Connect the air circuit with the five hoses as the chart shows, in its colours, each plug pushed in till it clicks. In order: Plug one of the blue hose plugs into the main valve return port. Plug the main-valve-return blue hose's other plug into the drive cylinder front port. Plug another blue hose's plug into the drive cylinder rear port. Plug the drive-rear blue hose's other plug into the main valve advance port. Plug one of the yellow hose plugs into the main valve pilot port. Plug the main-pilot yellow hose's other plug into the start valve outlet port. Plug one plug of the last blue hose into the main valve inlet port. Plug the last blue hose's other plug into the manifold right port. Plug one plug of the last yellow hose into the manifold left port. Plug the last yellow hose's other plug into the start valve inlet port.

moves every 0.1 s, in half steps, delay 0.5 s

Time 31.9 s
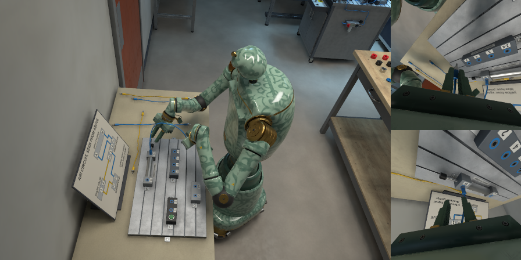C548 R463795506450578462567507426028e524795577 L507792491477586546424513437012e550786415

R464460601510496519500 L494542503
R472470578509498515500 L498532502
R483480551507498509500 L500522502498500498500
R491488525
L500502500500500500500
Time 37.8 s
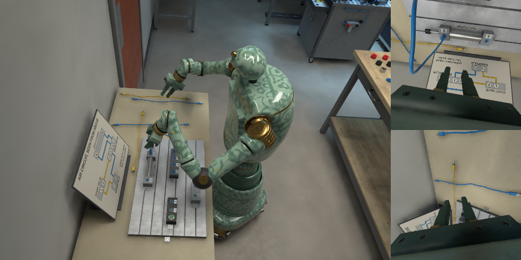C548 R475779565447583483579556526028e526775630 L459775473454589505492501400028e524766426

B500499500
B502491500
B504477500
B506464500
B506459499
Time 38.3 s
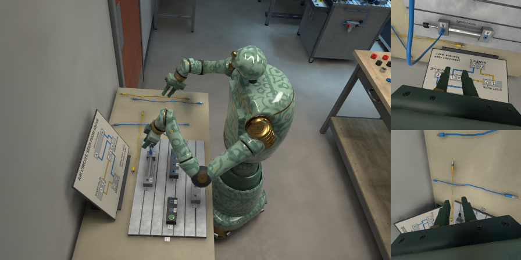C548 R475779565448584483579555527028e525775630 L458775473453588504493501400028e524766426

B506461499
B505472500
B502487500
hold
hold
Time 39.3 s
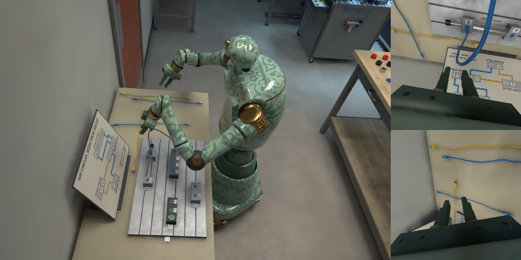C548 R470779585448584483579555527028e520775651 L452775493453588504493501400028e519766447

R490498497504490502500 L525520537498498484500
R482498496508484503500 L538534560495496473500
R476498494510478505500 L551544575493496465500
R469496489514470505500 L558548584492494459500
R465494489515466508500 L562550586492494457500e466470561
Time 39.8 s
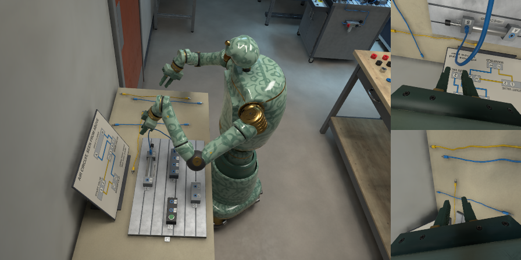C548 R470779586448584483579555527028e520775650 L453775494454588504493501400028e518766447

R461494488517462510500 L564550587496494455500e471482570
R459496486517460510500 L566550587498494456500e477492572
R459494486517462510500 L566548585500492454500e483500573
R459494486517462510500 L568550585503492452500e491512573
R461494488515464511500 L572550585507492450500e499524574
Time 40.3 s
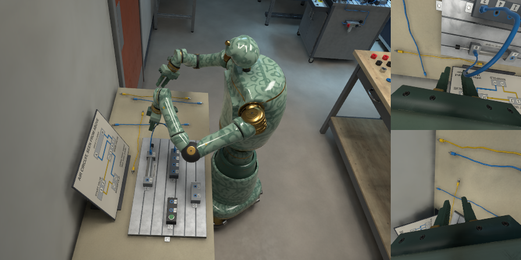C548 R463778584449584480570554547028e517777645 L465786512481598497497496400028e510757459

R467494489513468511500 L572550583509490451500e505532573
R475494492511474509500 L571548579509490453500e511536569
R479496492509480507500 L563542572508490457500e516536568
R486498497506488505500 L547530555505494466500
R492498497504492502500 L531520535504496478500
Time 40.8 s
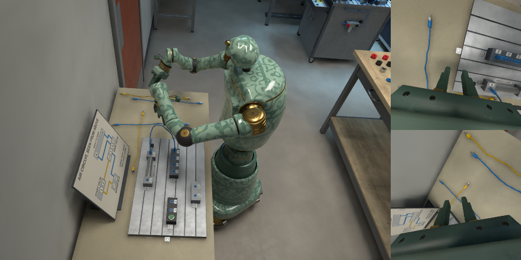C548 R452777580450583475542549577028e513779637 L482800536525597496502496400028e506758479

R498496498502496502500 L517510516503498490500
R500498498
L502498500
hold
hold
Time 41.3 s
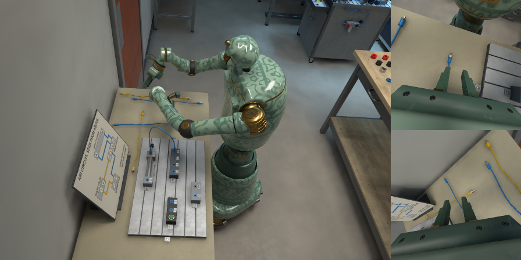C548 R446777579450582472524544587028e511779633 L498811554560580504508499400028e509765495

hold
R502498500
R502496502
hold
hold
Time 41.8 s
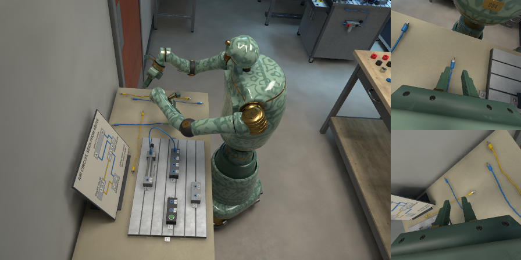C548 R445776578450582472522543587028e511779633 L499812555562578505509500400028e510766495

hold
L510514503501500490500
L521528508502500478500
L533542513503500466500
L537550514504500462500
L529546509503500472500
L522538504501500486500
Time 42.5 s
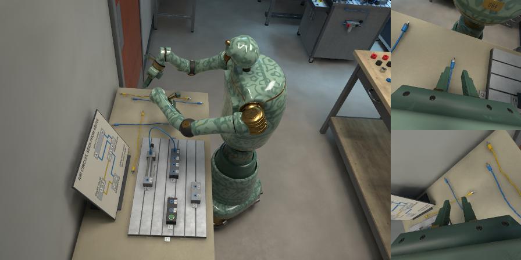C548 R445776579450582472522543587028e511779633 L499812555562578506509500400028e510767496

L514528501
L508520501500500500500
L502512498
hold
hold
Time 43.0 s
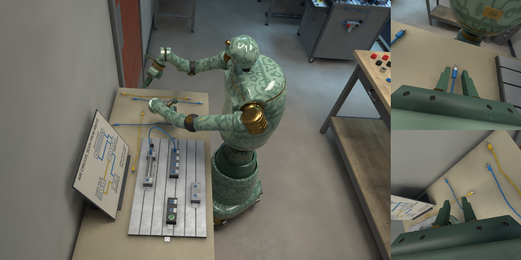C548 R445776579450582472522543587028e511779633 L507824558581558507509500400028e516771510

hold
R500500500 L500506500500500502472
L500504500
hold
L498500500500500500509
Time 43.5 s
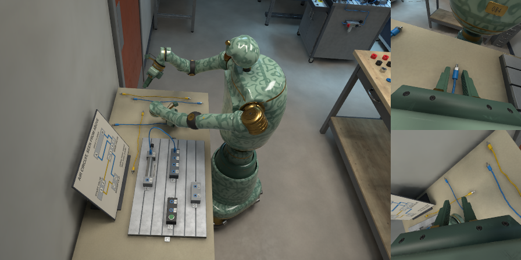C548 R446776579450582472522543587028e511779633 L509827558582556508509500400028e517771513

hold
hold
hold
L500500502
L500500502500500502479
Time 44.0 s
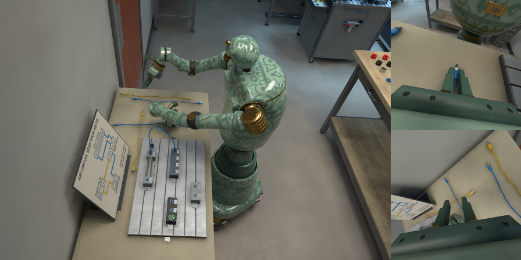C548 R446776579450582472522543587028e511779633 L509827558583556507509500400017e517771513

hold
hold
hold
hold
hold
R491508491504498500500 L500484500499500510500
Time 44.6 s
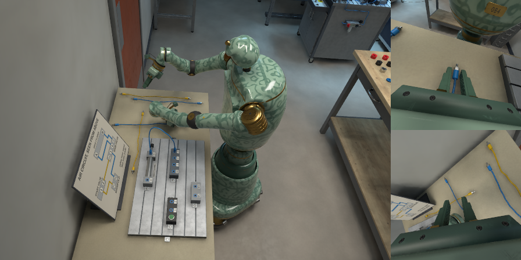C548 R445776579450582472522543587028e511779633 L508827558582556507508500400011e517771513

R482518482506496503500 L500466498498500520500
R469530469510492505500 L495464485501500536500
R458538460514488505500 L488470477503502551500
R448546453518486506500 L479480468504504561500
R443552448519486508500 L474490461502506566500e502512418
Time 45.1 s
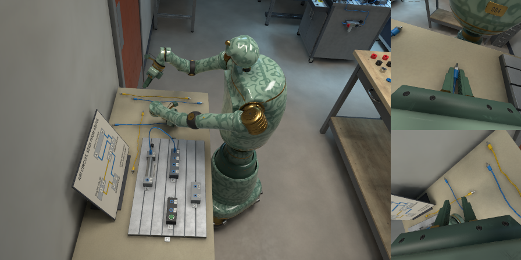C548 R445776579450582473522543587028e511779632 L508826558582557507509500400011e516772509

R443558446521484510500 L472496457501508568500e509516429
R445560446521482512500 L470494457501510570500e512514435
R445560448523480514500 L468492457499510570500e516514441
R444562450523480516500 L468490459497510570500e519516448
R450560453523480516500 L470488461498508566500
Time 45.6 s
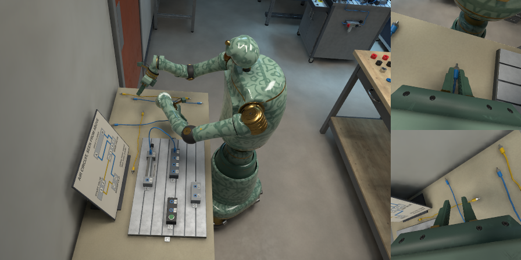C548 R434787568449583478512533594028e507781619 L505819553549587506505504400011e513774484

R456554458521482514500 L475488465496506558500
R467540467517486512500 L482490474496506544500
R478526478511490509500 L489492485497504528500
R487514489506494505500 L495496493499502514500
hold
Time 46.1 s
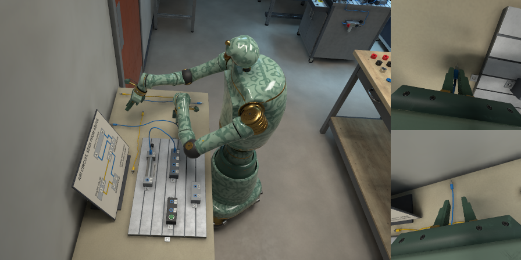C548 R419804554443581486493512599028e503778606 L496817541486599505494504400011e517778468

hold
hold
R494508499499508508500
R484520500500520518500
R474534501501532528500
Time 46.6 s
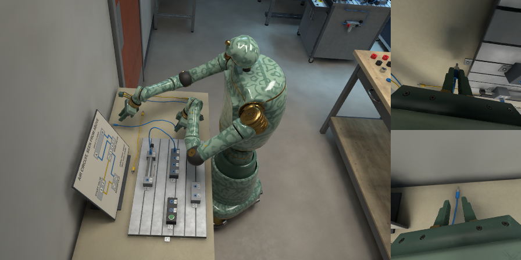C548 R412812548439579490483500599028e502774599 L492815536458591504490499401011e520780463

R468542501501536536500
R472542499499530534500
R478536498498520526500
R484530498499510514500 L502498500
R492522497
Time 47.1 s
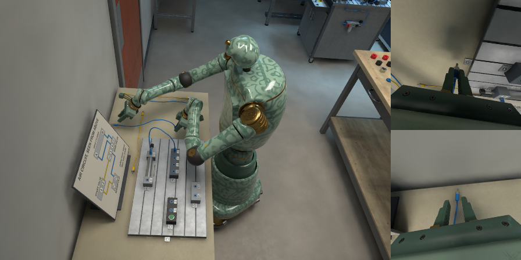C548 R409815548432573496493499600028e503776595 L492816536459591504490499401011e520780463

R498510500
hold
hold
hold
hold
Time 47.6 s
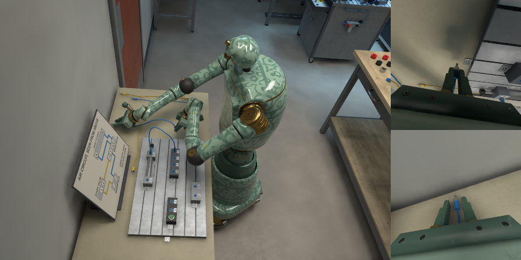C548 R403826547419558510512500599027e505773581 L492815536459591504490499401011e520780463

hold
hold
hold
R504500500
R506496501
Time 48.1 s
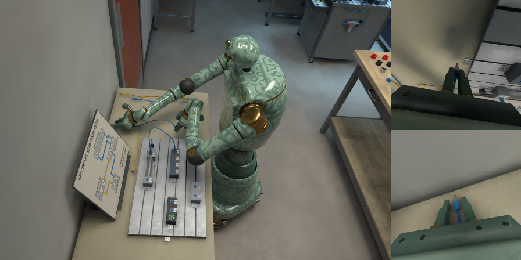C548 R403826547418557510512500599027e505773581 L493815536458591504490499401011e520780463

R508500501
R506504501
hold
hold
R502502500500500500472
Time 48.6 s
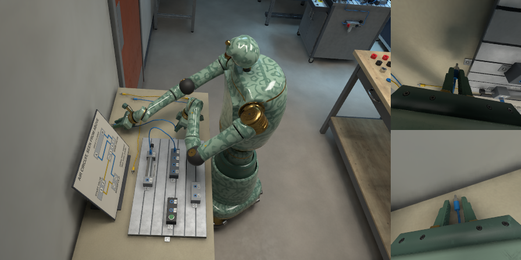C548 R403826547419557510512500599028e505774582 L492816536459591504490499401011e520780463

R502500500
hold
hold
hold
hold
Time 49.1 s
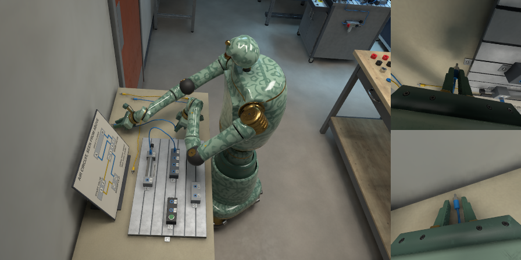C548 R404826547418557510512501599022e505775583 L492815536459591504490499401011e520780463

R502478500499500486500 L501486486
R506456501496498476500 L505472472502500500500
R524444502495488473500 L506460460502500498500
R544442506494478477500 L507456452
R557436514492470479500 L507448446500500496500
R573428515490460481500 L508440436502502496500
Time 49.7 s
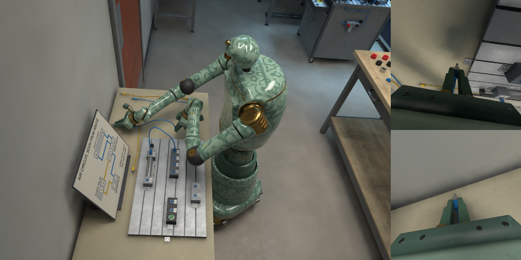C548 R404826547419558510512500599011e505775583 L493815536459591504490499401011e519779462

R589420515487452485500 L509430427502502496500e515450427
R597418517485448489500 L509426423502500496500e521446426
R595418517483448490500 L509426425502500496500e527442426
R591420517482450494500 L509432429e531442431
R583426514484456496500 L508440436500502496500e531452445
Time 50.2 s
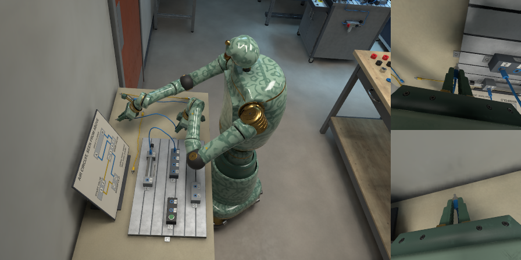C548 R414810549433574493495505600012e506781603 L494803523460591506489502401011e520770448

R563444510486466499500 L506456454e526466458
R539464508490478499500 L503474472500500498500
R520482504 L501488486
hold
hold
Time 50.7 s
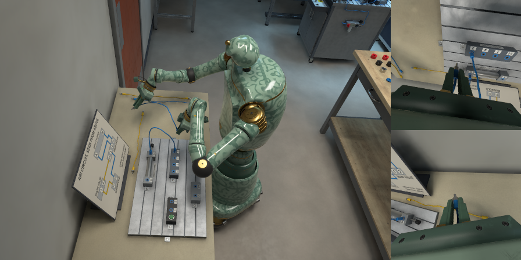C548 R438789554449574456453519586012e511783626 L496785504462592509488504401011e528756430

hold
B499501500
B496504500
B490509499
R502496498500500502500 B483515497
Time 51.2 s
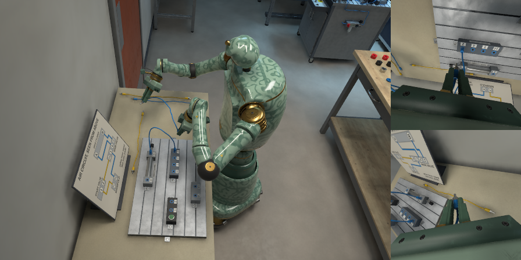C548 R446783555456571446442524578012e512782630 L497780498463592509488505401011e530753426

R504496498 B477521497
B472526496
B468530496
B464533495
B462535495
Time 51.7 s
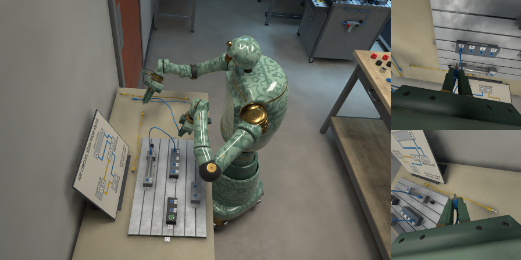C548 R450783553456571446443524578012e517782627 L501780496463593509487505401011e534753423

B461536495
B462535495
R500500500 B464533495
B467531496
B470528496
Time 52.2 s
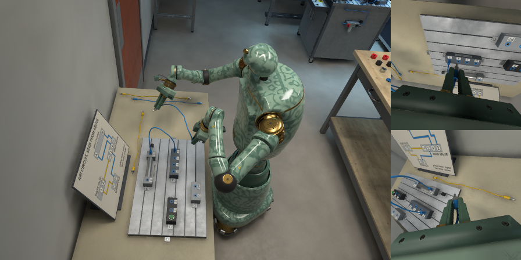C548 R469783540454571446444524579012e538783613 L520780482463592510486505401011e551753410

B475523497
B481517498
B488511498
B494505499
hold
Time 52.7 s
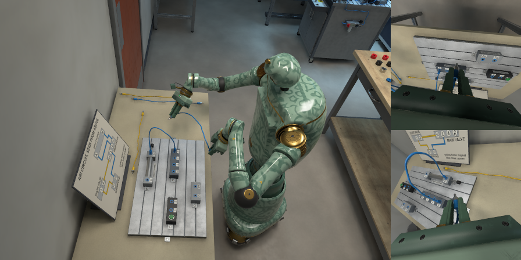C548 R490782527453571447445523580012e559783599 L539780468463592511484505401011e569753395

hold
hold
hold
R504498494494508494500 L494500496500502502500
R507498490489520485500 L486500491498504504500
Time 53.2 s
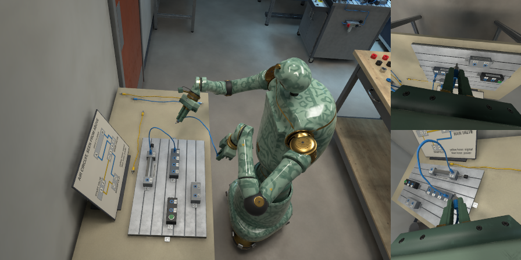C548 R496782523453571448446524581012e566783594 L545780463463592511483505401011e575753390

R509498482481534475500 L479500485496506504500
R511496477474546467500 L471498480494508506500
R513496473472552460500 L463498476494512508500
R516496471470556458500e490504469 L457500474491514510500
R516498471470558458500e492506468 L452500469491514512500
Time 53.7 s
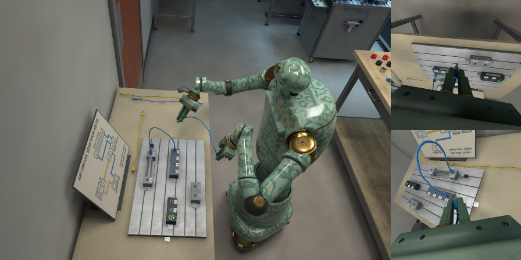C548 R496782522453571448453530583012e565783594 L543780463463592511482504402011e575754390

R514498471470558460500e494504470 L450500467491514512500
R512496471470558460500e492502472 L450500467489514511500
R512498471470560460500e492502470 L450498467489516511500
R508500470472562462500e494502466 L450500469489516511500
R506500468472562462500e494502462 L450500469489514511500
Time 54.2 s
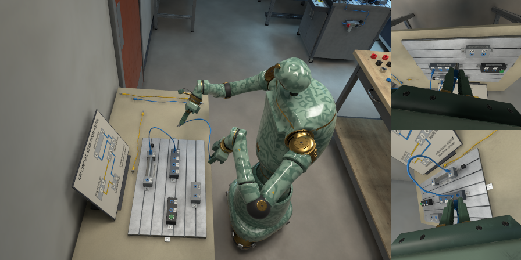C548 R500782515455574450510560580012e563783587 L533780456457590509471496404011e579758388

R504502468472564464500e494502458 L450498469487514511500
R498506468474564467500e494504456 L448498467487514511500
R496506466474566469500e497504452 L448498467487514511500
R494508466474566471500e499504448 L450500469489514511500
R490508465473568473500e503502444 L450498469487514511500
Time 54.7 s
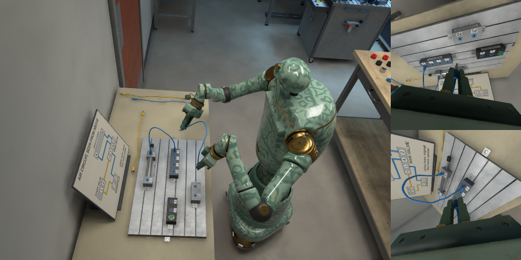C548 R502782506457577454568562539012e561784578 L519780447450586507459483410011e582763388

R486510465473568473500 L450500469487514511500
R486510463473570475500 L450500469487514511500
R484512463473570479500 L450498469487514511500
R484516463473570481500 L453496471487512509500
R484522465473566483500 L459496476489512509500
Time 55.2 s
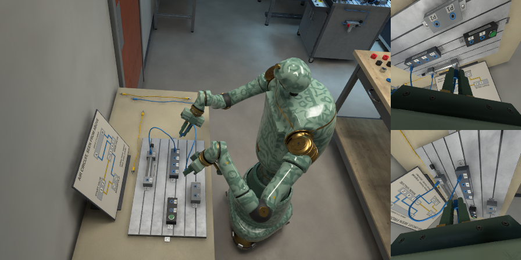C548 R500784497454580461589539476012e560785565 L504780438443582504449469419011e582766390

R486544471481550487500 L467498480492510508500e496508508
R487564479489534489500 L473498485494506506500
R489564489494516494500 L481498489494504506500
R494548496498504498500 L488498493
R498526500 L496498498
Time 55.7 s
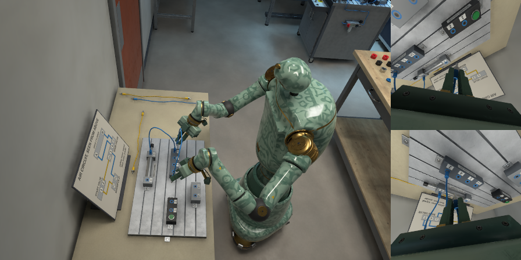C548 R496789487451582471559508420012e563784548 L491780430437577503443456431011e581767391

R500506500500500500500
L502498502500502500500
hold
hold
L500498500
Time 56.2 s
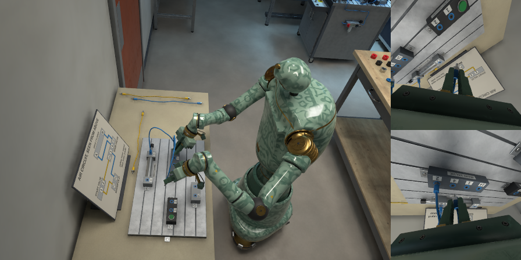C548 R493802484451583475546500411012e565786546 L487780427434575502442451435011e580768393

hold
R502506502
R506520506498500498500
R508526506
R504526504498500498500
R502522502
R502518500
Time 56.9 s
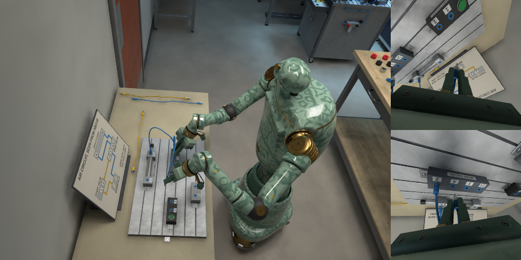C548 R493803484451584475546500411012e565786547 L486780427434575502442451435011e580768393

R502512500
R502510500
hold
hold
hold
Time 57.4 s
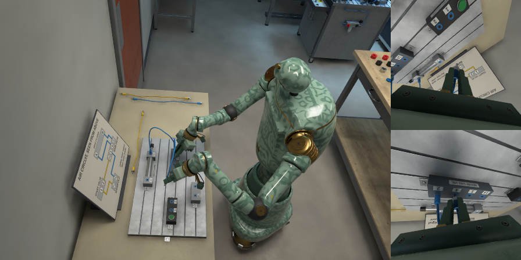C548 R493809485452584474546499411012e567789549 L486780427434575502442451435011e580768393

R502514500
R502522500
R502528500
R502534500
hold
R502526502
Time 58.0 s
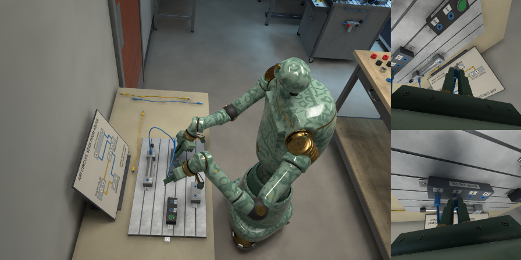C548 R493810485452584474546499411012e567789549 L487780427434575502442451435011e580768393

R502526502502500494500
hold
R502524500
R502512500
R502500502
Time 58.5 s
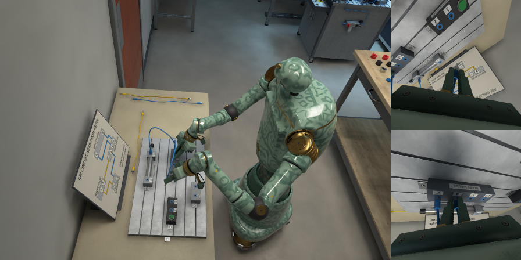C548 R493811485450582473546499411012e568790550 L487780427434575502442451435011e580768393

R502496502
hold
hold
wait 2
R502496500500500500516
hold
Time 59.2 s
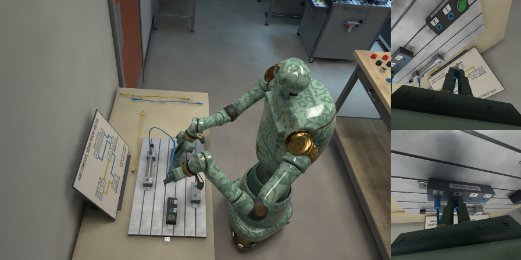C548 R493811485452584474546498411012e567790549 L486780427434575502442451435011e580768392

hold
hold
R506490502 L498502504502496500500
R514472507 L487508511506490502500
R521452519500500502500 L475516523514482505500
R524436533502498504500 L460524534522470505500
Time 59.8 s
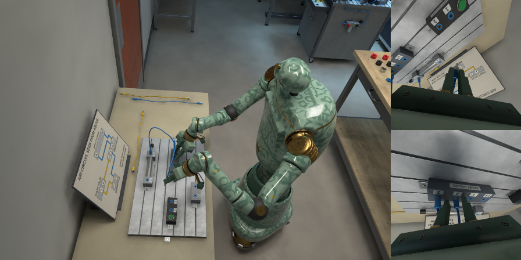C548 R494811485452584474546498411028e567790549 L487780427434575502442451435011e580768393

R521434557504496508500e502512530 L452528541528462505500
R509442585503492516500 L447526549532460502500
R500452604505490520500 L447522551536458496500
R496456610505490522500 L453514552537458490500
R496456610505490522500 L459516546535462486500
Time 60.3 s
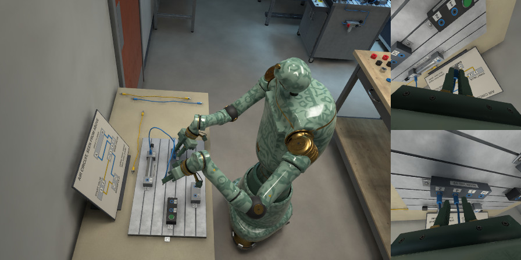C548 R497803488451583473546499411028e569791550 L482783430433574501450455426011e576771398

R498456612507490522500 L464528540531466484500
R498456610507490522500 L470542530525474487500
R498458604507490522500 L481550517512486495500
R499462588507492520500 L490550505
R499472564505496514500 L496540500
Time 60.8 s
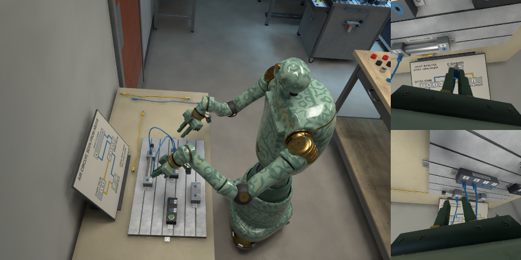C548 R498789512440575472552510415028e571795570 L469789443436577500481484403011e564772417

R498484538502498508500 L498524498502500502500
R499492516 L500510498
hold
hold
hold
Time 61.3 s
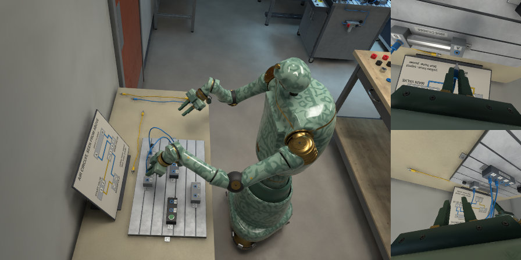C548 R498778539428563471555526421028e576794591 L462801449443582502496499400011e561772425

hold
R502500500 L500498500
R502500498
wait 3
L502512504
L504524508
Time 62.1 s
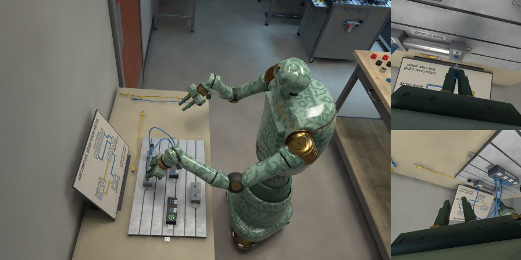C548 R498777542427562470555527421028e577794593 L462803448442581502496500400011e562773425

L504526508500498502500
L502520504
L500516500
L500514500
L502512500
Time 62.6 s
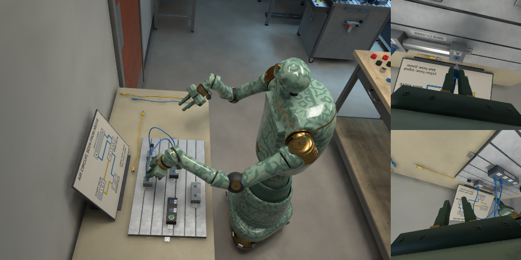C548 R498777542427562470555527421028e576794593 L462806449442581502496500400011e562774426

hold
hold
hold
R500500500 L502516500
L502524500
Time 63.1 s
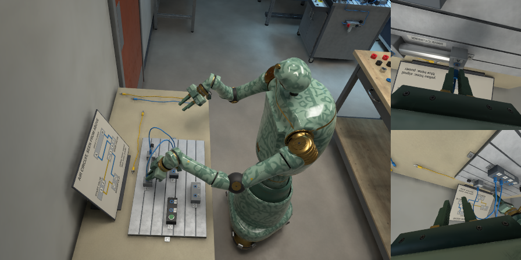C548 R498777542427562470555527421028e576794593 L462810449441580502497500400011e563775426

L502528500
L502534500
hold
L502524500
hold
hold
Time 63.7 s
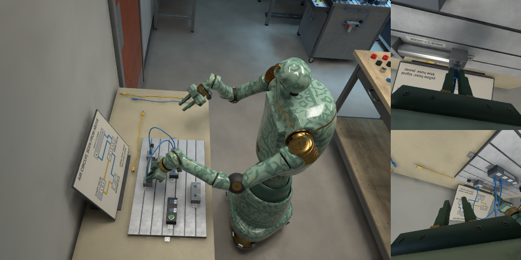C548 R498777542427562470555527421028e577794593 L462811449439580502497500400011e564776426

L502516502
L502508502
L502500502
L502496502
L502494502
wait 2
